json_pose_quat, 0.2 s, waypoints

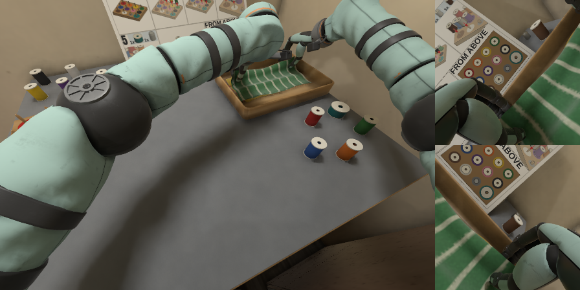R 855 -236 35, 17 7 -98, 90 40 18, 14, tips 13 26 104, 17 53 105, 4 53 105. L 779 -60 35, 17 4 -98, -96 -23 -18, 14, tips 13 -26 104, 17 -53 105, 3 -53 105. Base. Head 0 28. Camera 306 -1 314, 60 0 -80, 0 -100 0
{"right": {"position": [0.855, -0.236, 0.035], "rotation": [0.051, 0.543, 0.835, 0.074], "gripper": 0.014, "thumb": [0.013, 0.026, 0.104], "index": [0.017, 0.053, 0.105], "middle": [0.004, 0.053, 0.105]}, "left": {"position": [0.779, -0.060, 0.035], "rotation": [0.072, -0.781, 0.618, -0.055], "gripper": 0.014, "thumb": [0.013, -0.026, 0.104], "index": [0.017, -0.053, 0.105], "middle": [0.003, -0.053, 0.105]}, "base": [0.000, 0.000, 0.000], "head": [0.000, 0.489]}

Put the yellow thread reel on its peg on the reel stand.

{"right": {"position": [0.861, -0.232, 0.039], "rotation": [0.064, 0.542, 0.833, 0.094]}, "left": {"position": [0.785, -0.058, 0.039], "rotation": [0.088, -0.779, 0.616, -0.070], "middle": [0.003, -0.052, 0.105]}, "head": [0.000, 0.497]}
